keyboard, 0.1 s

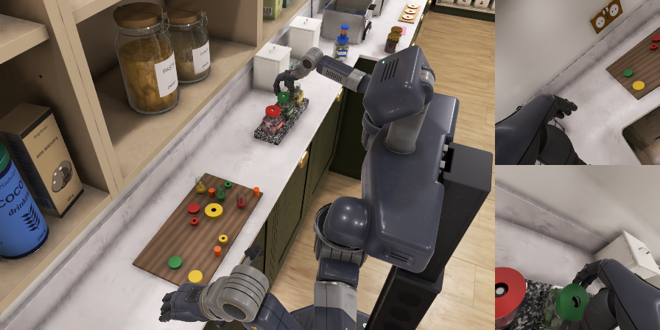R 152 916 1408, 0 100 0, -65 0 76, 53, tips 14 12 124, 24 79 125, 6 80 125, -10 40 60, -21 39 54. L -102 788 388, 0 100 0, 90 0 -44, 96, tips 15 12 123, 21 -106 124, 4 -106 125, -13 -107 122, -28 -104 102. Base. Camera 1047, 0 68 73, 100 0 0

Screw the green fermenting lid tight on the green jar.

R> e10 x15
